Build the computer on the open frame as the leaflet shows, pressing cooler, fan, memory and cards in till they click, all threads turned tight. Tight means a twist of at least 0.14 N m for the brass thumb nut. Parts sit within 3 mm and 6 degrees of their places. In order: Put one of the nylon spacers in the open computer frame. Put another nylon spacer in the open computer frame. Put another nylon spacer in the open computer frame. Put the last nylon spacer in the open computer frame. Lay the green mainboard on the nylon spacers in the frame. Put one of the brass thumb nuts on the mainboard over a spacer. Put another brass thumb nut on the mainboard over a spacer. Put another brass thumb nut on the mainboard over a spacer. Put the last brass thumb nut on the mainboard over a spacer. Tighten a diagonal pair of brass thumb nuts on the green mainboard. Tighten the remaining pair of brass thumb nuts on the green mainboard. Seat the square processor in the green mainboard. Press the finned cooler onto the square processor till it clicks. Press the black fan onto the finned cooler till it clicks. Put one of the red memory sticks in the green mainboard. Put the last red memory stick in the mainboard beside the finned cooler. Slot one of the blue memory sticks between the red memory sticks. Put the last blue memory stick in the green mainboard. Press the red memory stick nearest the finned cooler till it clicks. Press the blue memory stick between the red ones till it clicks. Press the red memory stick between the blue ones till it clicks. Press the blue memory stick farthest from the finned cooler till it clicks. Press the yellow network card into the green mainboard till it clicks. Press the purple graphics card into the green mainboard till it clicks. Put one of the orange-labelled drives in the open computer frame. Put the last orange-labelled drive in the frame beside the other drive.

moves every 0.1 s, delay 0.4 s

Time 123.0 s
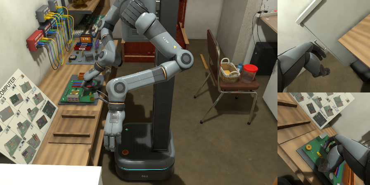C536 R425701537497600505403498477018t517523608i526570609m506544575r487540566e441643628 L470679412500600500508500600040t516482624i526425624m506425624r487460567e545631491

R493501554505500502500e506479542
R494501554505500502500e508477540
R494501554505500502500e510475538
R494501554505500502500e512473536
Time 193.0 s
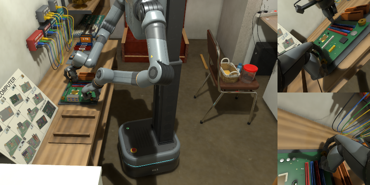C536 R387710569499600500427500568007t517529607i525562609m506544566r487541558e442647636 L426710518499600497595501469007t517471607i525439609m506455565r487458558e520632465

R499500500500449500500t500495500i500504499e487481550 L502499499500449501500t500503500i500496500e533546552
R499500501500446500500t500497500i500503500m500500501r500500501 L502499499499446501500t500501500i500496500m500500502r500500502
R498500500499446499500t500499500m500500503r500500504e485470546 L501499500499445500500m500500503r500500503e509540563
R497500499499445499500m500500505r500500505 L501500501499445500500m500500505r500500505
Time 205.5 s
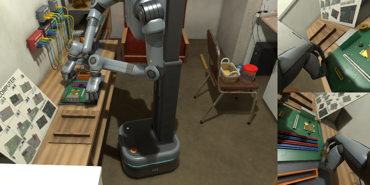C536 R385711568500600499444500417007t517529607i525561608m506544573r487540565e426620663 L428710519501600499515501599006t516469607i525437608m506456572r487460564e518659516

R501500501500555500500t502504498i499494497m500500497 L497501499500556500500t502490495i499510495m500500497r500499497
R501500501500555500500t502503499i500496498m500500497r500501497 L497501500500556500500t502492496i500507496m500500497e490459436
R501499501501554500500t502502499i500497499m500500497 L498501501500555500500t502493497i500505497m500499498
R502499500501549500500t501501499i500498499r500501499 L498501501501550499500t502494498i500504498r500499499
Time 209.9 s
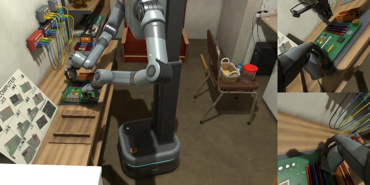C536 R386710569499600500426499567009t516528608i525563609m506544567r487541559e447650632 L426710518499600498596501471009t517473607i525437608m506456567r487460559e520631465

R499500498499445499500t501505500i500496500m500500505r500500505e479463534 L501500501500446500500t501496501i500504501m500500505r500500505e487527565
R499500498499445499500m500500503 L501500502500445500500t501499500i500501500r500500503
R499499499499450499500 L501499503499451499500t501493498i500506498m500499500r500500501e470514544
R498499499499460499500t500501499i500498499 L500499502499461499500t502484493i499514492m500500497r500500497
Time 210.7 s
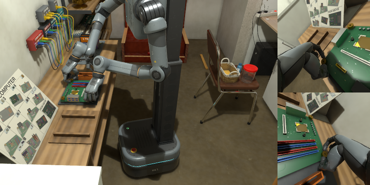C536 R386711568500600500431500427009t517528608i525563609m506544575r487540567e431626663 L428710519500600499532501595010t518472607i526436608m506456574r487460567e522658513

R500498501500550500500t504514494i499487494m500500497r500500497 L499501497499551500500t503485493i499515492m500500497r500500497
R500499501500555500500t504511495i499489495m500500497r500500497 L499501497499555500500t503488495i499511494m500500497r500500497
R501499501500555500500t503508497i499492496m500500497r500500497e522536466 L498501498500555500500t502492497i499508496m500500497e511470435
R501499501501555501500t503505498i500494498m500500497r500500497 L498501499500555500500t502495498i500505497m500500497r500499498
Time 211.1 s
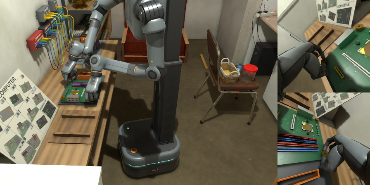C536 R386711568500600500435499424006t516530607i525561607m506544572r487540564e430625663 L428710519500600499526501596005t517469607i525438608m506456570r487460563e520659513

R501499500501555501500t502503498i500496498m500500497e514525451 L497502499500556500500t501497498i500503498m500500497r500499498
R502499500500554500500t502502499i500497499m500500497r500501498 L498502501500556500500t501498499i500502499m500499498
R502499500500549500500t501502499i500498499m500501498 L498501501500550500500t501498500i500501500r500498499
R502499499501540500500t501501499i500499499m500501500r500502500 L499500501501540500500
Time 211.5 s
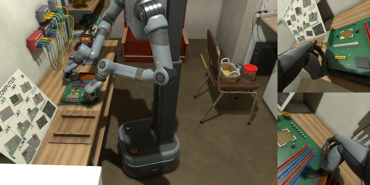C536 R386710569500600499401500490006t516530607i525561609m506544568r487540560e442641655 L427710518499600498586502552005t517469607i525438608m506456567r487460559e528650490

R501499499501526500500m500500502r500501502e501502471 L500500500501527500500i500502499
R501499500500512500500i500500499m500499504r500500503 Lt501496499
Rt501500500i500499500m500499504r500499504 Lt500495499i500504499
R501500500m500500504
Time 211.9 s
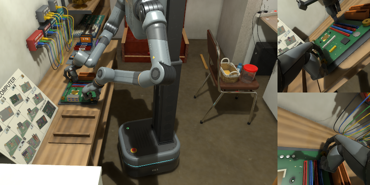C536 R386710569499600499422500563007t517529608i525561609m506544565r487541558e448650634 L426710518499600497597501476007t517470606i525438608m506455564r487458557e521633466

R500500499t500501499i500498499m500500502 Lt500494499i499505499
Lt501495499
R500500499500499500500t500501500i500499500m500500499 Lt501498499i500502499
R500499499500498500500t500500501i500500501 L500501499500498499500t501500500i500500499
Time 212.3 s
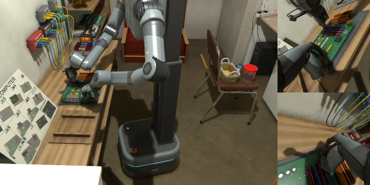C536 R387710569499600499440500580007t518529607i525562609m506544568r487541561e448651627 L426710518498600498589501454007t518470607i525438608m506455564r486457557e514625460

R500499499500494500500t500499500i500501500 L500501499500494499500t500501500i500499500
R500500500500489500500t500498500i500502500 L501501500500490500500t500502500i500498500
R499500501500477500500t500497500i500502500 L501501501500478501500t500503500i500497500e520522519
R498500500500461500500t500496500i500503500 L501500500499461500500t500503501i500497500
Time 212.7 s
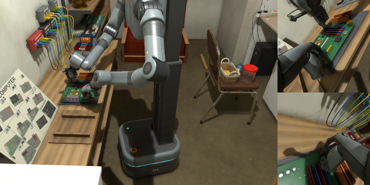C536 R387710569499600500439500579007t517529607i525562609m506544570r487541562e448651626 L426710518498600498589501454006t517470607i525438608m506455564r486457557e514625460

R498500501500451500500i500503500e488485551 L502499500499450500500t500503500
R499501502500446499500m500500501 L502499500499446501500i500498500m500501504r500501504
R499501501500445499500m500500502r500500501 L501499500499445501500t500501500m500501507r500501505e511540564
R498500499500446499500m500500504r500499503 L501499500499446500500i500499501m500501507r500501505
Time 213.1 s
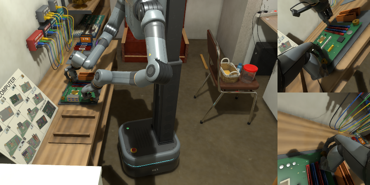C536 R386710569499600500425499566010t517527607i526564609m506544569r487541562e448651632 L426710518499600499596501471010t517472607i526436608m506455564r486457557e519630464

R498500498499446499500t500505500i500496499m500500505r500499504e478463534 L501500501499446500500t500496501i500504501m500500508r500502507
R498500498499446499500 L501500502499445500500t500497500i500502500m500500505
R498499499499451499500i500496500 L501500503499450500500t501493498i500506497m500500502r500501502e474516555
R498499499499461499500t500498500i500500501 L500500502499461499500t502485494i499512493m500500497r500500498
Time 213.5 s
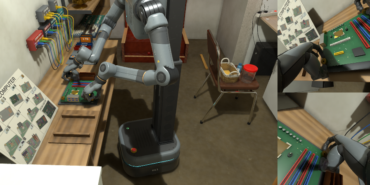C536 R386710569499600500400499496015t517524607i526567609m506544570r487541562e442643653 L427710518500600498589501546013t517475607i526433608m506456567r487458560e529649488

R497498499499478500500t501504498i500495498m500500499r500500499 L500499501499478499500t503478489i498519488r500500497
R498498499499500500500t501513495i499487493m500500497r500500497 L500499499500500500500t504478489m500500497r500500497
R501500500500522499500t503522490i499480488e516520501 L499500498500522500500i498520488m500500497r500500497
R501499500500540500500t502518492i499485491m500500497r500500497 L499500497500540500500t504480490i499518490m500500497r500500497
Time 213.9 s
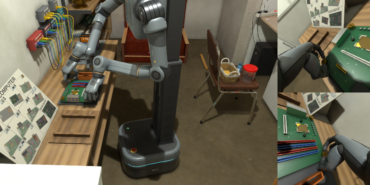C536 R386710568500600501432500427009t517528608i525563609m506544575r487540566e432627663 L428710518500600499531501595008t517472607i525436608m506456575r487460566e522658514

R500499501500551501500t504515493i499486492m500500497r500500497e531542488 L498500497500551500500t503483491i499516491m500500497r500500497e524485442
R500499501500554501500t504512495i499489494m500500497r500500497 L498501497500554500500t503486493i499513493m500500497r500500497
R501499501500555500500t504508497i499491496m500500497r500500497 L498501498500555500500t502490495i499510495m500500497e512471434
R501499501500555500500t504505497i500494497m500500497r500500497 L497501499500555500500t502492496i500507496m500500497r500499498
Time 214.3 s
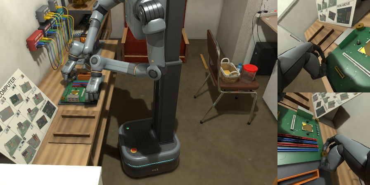C536 R386710568500600500435500424006t516530607i525561608m506544573r487540564e431625663 L428710519501600498526501596006t517469607i525437608m506456570r487460562e521659515

R501500501500555501500t503503498i499495498m500500497e514525451 L497501500500555500500t501494497i500505497m500500497e490460436
R502500500501554501500t503502499i500497499m500500497r500501498 L498501501500555500500t501495498i500504498m500499498r500499499
R502499499501549500500t501501499i500498499m500500499r500501500 L498500501501550500500t500498499i500502499m500499500
R502499499500540500500t499501500i500499500m500500502r500500501 L499500502501540499500t500500501i500500501m500500502r500501501
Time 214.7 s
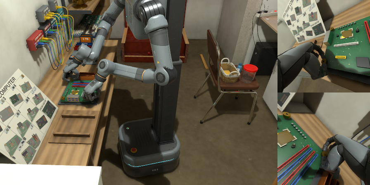C536 R386710569500600499400500490005t515531607i525561609m506544569r487540560e442642655 L428710518500600498586501551006t517469607i525438608m506456567r487460559e529650490

R502499500501522500500t499500500i500501500 L500500501501522500500t500501500i500499500
R501499501501500500500t499498500i500501499 L500499500500501500500t500502500i500498500
R500500500500478500500t500497500i500502499e494496523 L501499500500479500500t500502500i500497500
R499500500500460500500t500497501i500503500 L502499501500460500500t500503501i500497500e532538538
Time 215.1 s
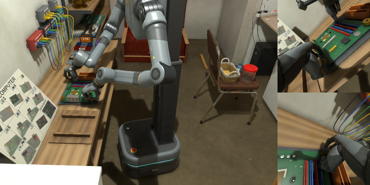C536 R386710569499600499422500563007t517529607i525562609m506544566r487541558e448651633 L426710518499600497597501476007t517470607i525438608m506456564r487459557e521633466

R498500501500450500500t500495501i500504500 L503499500500449500500t500503500
R498500501500447499500t500498500m500500502r500500502 L502499499499446501500t500502500i500498500m500501503r500500503e522544560
R498500500500446499500t501499500m500500504r500500505e484473549 L501500499499446501500m500500506r500500505
R498500499499445499500m500500505r500500506 L501500500499445500500m500500506r500500506
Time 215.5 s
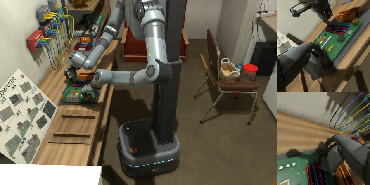C536 R386710569499600500425499567009t516528607i525563609m506544568r487540559e448651632 L426710518499600498596500471010t517472607i526436608m506456566r487460558e520631464

R498500498499445499500t501505500i500496500m500500505r500500506e478464535 L501500501499445500500t500495501i500504501m500499506r500500506
R499500498499445499500t501506498i499494498m500500502r500500502 L501500502499446500500t501494498i500505498m500500503r500500503e478522563
R499499499499452499500t500502500i500499501m500500502r500500501 L501500503499452500500t500499500i500501500m500500502r500500502e471514545
R498498499499461499500t501502499i500498499m500500501 L500499503499460500500t501498499i500503499e470508529
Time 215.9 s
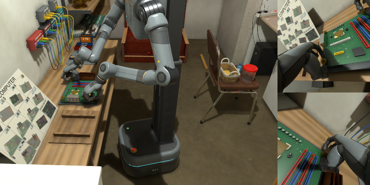C536 R386710569499600501400499496014t516525608i526567609m506544570r487540561e443643653 L427710517499600498589501545013t517475607i526433608m506457569r487460561e529649488

R498499498499478499500t501511496i499489495m500500498r500500498 L499500501500478499500t501489496i499511496m500500498r500500498
R498499499499499500500t503521490i499480488m500500497r500500497 L499500500500500499500t503479490i499520489m500500497r500500497
R500499499499521500500t503522489i499482489m500500497 L500500499500522500500t504478489i499519488m500500497r500500497
R500499500500540500500t504520490i499483490m500500497r500500497e530538496 L499500498500540500500t504479490i499518489m500500497r500500497e524491462
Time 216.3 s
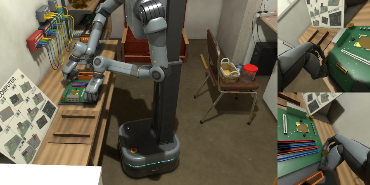C536 R386710568499600501432500427008t517529607i525563608m506544574r487540566e432627663 L428710518500600499532501595008t517471607i525437607m506456574r487460566e522658513

R500499501500551500500t505516493i499486493m500500497r500500497 L499500498500550500500t503483492i499516491m500500497r500500497
R500499501500555501500t504513494i499489494m500500497e527539476 L499500498500554500500t503486494i499514493m500500497r500500497
R500499502500555501500t504509496i500492496m500500497r500500497 L498501498499555500500t502489495i499511495m500500497r500500497
R500499501500555500500t503506497i499494497m500500497 L498501499500555500500t502492496i500508496m500500497e501464435
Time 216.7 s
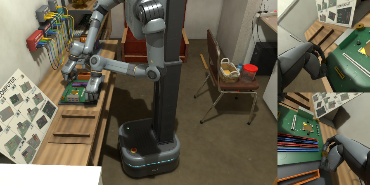C536 R386710568500600500436500423006t515530607i525561607m506544572r487540564e431626664 L428710518500600498527501596007t517470607i525438608m506456572r487460564e520658512

R501499501500555500500t503504498i500496498m500500497r500501497 L498501500500555500500t501494497i499506497m500500497r500499497
R501499500501555500500t502503499i500497499m500500497e512519446 L498501501500555500500t501496498i500504498m500500497
R502499500501549500500t502502499i500498499m500501498r500501499 L499501501500549499500t501497499i500503499m500499498
R502499500501540500500t501501499i500499499m500501500r500501501 L500501501501540499500t501498499i500502499r500498500
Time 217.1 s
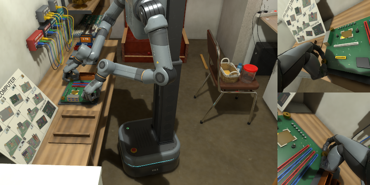C536 R386710569499600499401499490005t516531607i525561608m506544568r487540560e443643654 L427710518500600497586502551007t517470607i525439608m506456568r487460560e528650490

R501499500500526500500i500499499m500500502r500500502 L500501500501526500500t500498500m500500501r500499501
R501499500500511501500t501501500i500499500m500499504r500500503 L500500500500512500500
R501499499m500499504r500499503 L501500500t500497499i500503499
Li500504499r500500499
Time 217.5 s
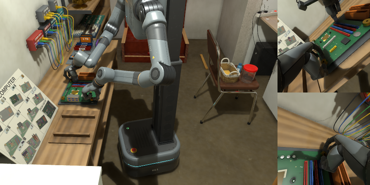C536 R386710569499600499423500563007t517530608i525562609m506544565r487541557e449651633 L426710518499600497597501476007t517471607i525438608m506456564r487459557e520632465

Rt500501499 Lt500496499m500499499
R500500500i500499499 Lt500498500i500502499
R500500500500498500500t500499500i500499500m500500499r500500499 L501500499501498500500t500500501i500500499m500501500r500500501
R500500500500494499500i500501500 L501500500501494500500t500501500i500499500m500501501
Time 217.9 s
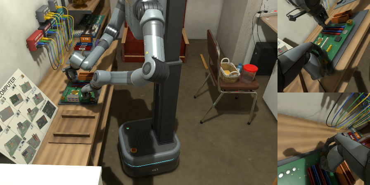C536 R387710569499600500440499580007t518529608i525562609m506544568r487541560e450652625 L426710518498600497589500454007t518471607i525438608m506456565r487458558e514625460

R500500500500489499500t500498500i500502500 L500500500500490500500t500502500i500498500
R500500501500477500500t500497500i500503500e495497526 L500500500499478500500t500503500i500498500e519522518
R499500501500461500500t500496501i500503500 L501499500499461501500t500504500i500497500
R498500501500450500500t500497500i500503500 L502499500500450501500
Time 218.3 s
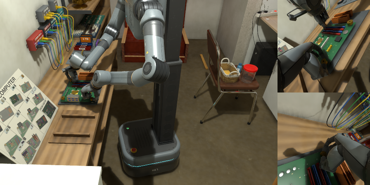C536 R387710569499600500438499578008t518528608i525562609m506544569r487541561e450652626 L426710518499600498590500456008t517471607i525437608m506456565r487458558e514625460

R499500501500447500500e487480553 L502499500500446501500t500501500i500498500m500500503r500501502e522544559
R499500501500446499500m500500502r500500502 L501499500499445500500m500500506r500501505
R497501500500446499500m500500504r500500504e481468544 L500500500499445500500m500500506r500501505
R497501499499446499500t500505500i500495500m500500506r500500506 L500500501499445500500t500495500i500504500m500500507r500501506
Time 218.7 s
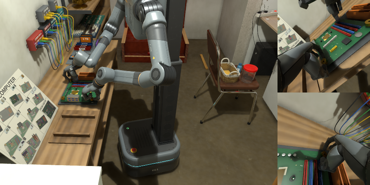C536 R386710569499600500410499544013t518525608i526566609m506544568r487541560e448650637 L427710518499600498600501497012t517474607i526434608m506456565r487458558e523635468

R498499498499445499500 L501500502499446500500t501494498i500505498m500500503r500501503e478523563
R499498498499450499500 L501499503499451500500t500501500i500501500m500500503r500500503
R498499499498461499500t500502500i500499500e468459504 L500499502499460500500t501499499i500502499m500500501r500500501
R498499499499479499500t500503498i499494497m500500499r500500499 L499500501500478499500t501489496i499511495m500500498r500500498
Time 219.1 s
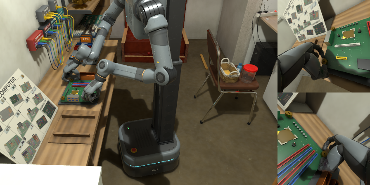C536 R386710569499600501406500467015t518524607i526567609m506543571r487541563e442640657 L428710518500600499572501570013t517474607i526433608m506456571r487459563e528652494

R498499499500500500500t501511495i499487493m500500497r500500497 L500500500500500499500t503478490i499519489r500500497
R500499499500521500500t502517492i499483490 L500500498499522500500t503477489i498520488m500500497r500500497
R501499501500540500500t502513494i499487493m500500497r500500497 L500500497499540500500t504479490i498519489m500500497r500500497e522491454
R501499502500551500500t503512496i499488495m500500497r500500497 L500500497500550500500t505481492i499516491m500500497r500500497
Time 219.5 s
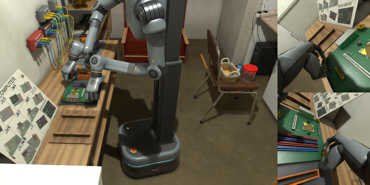C536 R386710568500600500445500416008t518529608i525563609m506544575r487541567e429624664 L428710519500600499515501599008t518472607i525437608m506456575r487460567e520659518

R500499502500555501500t503508497i499491496m500500497r500500497e530540476 L500501497500554500500t506485494i499513493m500500497r500500497e521477435
R501499502500555501500t503505498i500493497m500500497r500500497 L500501497500556500500t505489495i499509495m500500497r500500497
R501500501501555501500t502503498i499495497m500500497r500500497 L499501497500555500500t505492497i500506497m500500497
R501500501501555501500t502502499i500496498m500500497e515525449 L499502498500555500500t504495498i500504498m500500497r500499497e492459435
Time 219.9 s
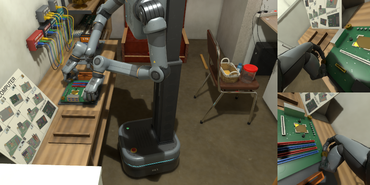C536 R386710568500600500418500443006t516530607i525561609m506544571r487541563e435631663 L427710518500600498551502586005t514470607i525439608m506456571r487460562e523658510

R502499500500554501500t501501499i500497498m500500497r500501498 L499502499500555500500t503496499i500503499m500500497
R502499500500549500500i500498500m500500499r500501500 L499502500501549499500t501498499i500502499m500500499r500500499
R502499499501540500500t499500500i500499500m500500502r500500501e504505456 L499501501501540499500t498500500i500501500m500500502r500501502
R502499499501523500500t500499500i500501500 L500501500501523500500t498501500i500499500
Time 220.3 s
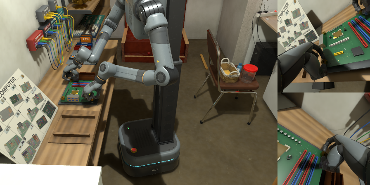C536 R386710569500600499402500521006t517529607i525561609m506544567r487541559e446647649 L427710518499600497597502523006t516470607i525439608m506456567r487460559e529646484

R501500500501500500500t500498500i500501499 L500501499501501500500t499502500
R500500500500478500500t500497500i500502499 L501501499500479500500t499503500i500498500
R499499500500460500500t500497500i500503500 L502500500500460500500t500503500i500498500e533539539
R499499501500450500500t500495501i500504500 L503499500500449500500t500503500i500497500
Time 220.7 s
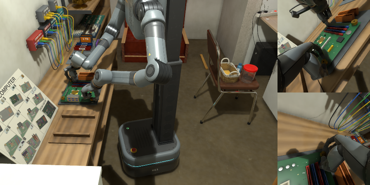C536 R387710569499600500434500576007t516529607i525562610m506544567r487541559e450652629 L426710518498600498591500460007t517471607i525438608m506456566r487460559e517629462

R499500501500446500500t500497500i500504500m500500501r500499502e486480555 L502499500499446501500t500501500i500497500m500500502r500500502e522544561
R498501500500445499500t500499500m500500504r500499504 L501499500499445501500t501500500m500500504r500500504
R497501499499445499500i500501500m500500505r500499505 L500499500499446500500t501500501m500500505r500500505e497534565
R498500498499446499500t501505500i500495500m500500506r500500505 L501500501499446500500t501496501i500504501m500500506r500500505
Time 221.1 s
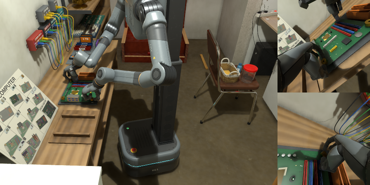C536 R386710569499600500411499545012t517526607i526565609m506544568r487541559e449651636 L427710517499600499600500497012t516474607i526435608m506456567r487460559e523635469

R499500498499446499500r500500504e471459526 L501500502499446500500m500500504e478522562
R499499499499451499500 L501500503500451500500t501497499i500502499m500500502e472514546
R498498499499460499500t500498500i500499500 L500499502499460500500t502489496i500509495m500500498r500500498e471508530
R498499499499478499500t500505498i499494497m500500499r500500499 L499499501499478499500t503482492i499515491m500500497r500500497
